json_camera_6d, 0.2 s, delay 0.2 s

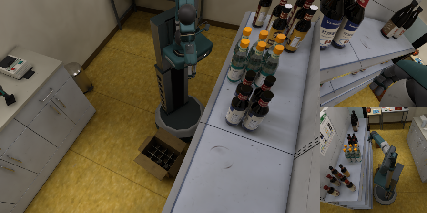R 143 -168 924, 10 48 87, -1 88 -48, 54, tips 15 12 125, 21 81 125, 4 81 126. Base. Camera 2104, -10 -52 -85
{"arm": {"position": [0.143, -0.168, 0.924], "rotation": [0.995, -0.044, -0.091, -0.006, 0.876, -0.482], "gripper": 0.054, "thumb": [0.015, 0.012, 0.125], "index": [0.021, 0.081, 0.125], "middle": [0.004, 0.081, 0.126]}, "base": [0.000, 0.000, 0.000]}

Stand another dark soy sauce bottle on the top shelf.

{"arm": {"position": [0.146, -0.148, 0.957], "rotation": [0.995, -0.043, -0.091, -0.006, 0.876, -0.483], "gripper": 0.054, "thumb": [0.015, 0.013, 0.125], "index": [0.021, 0.081, 0.125], "middle": [0.004, 0.081, 0.126]}, "base": [0.000, 0.000, 0.000]}
